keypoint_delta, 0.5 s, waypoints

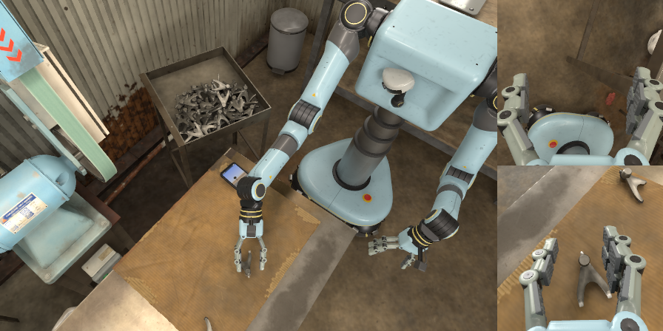R 48 977 233, 1 57 -82, -100 0 -2, 53. L 500 1066 286, -37 91 -19, -89 -29 35, 104. Camera 1067, 4 86 51, 100 -4 0

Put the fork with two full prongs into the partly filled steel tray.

R497553496499500500499500501 L500500500
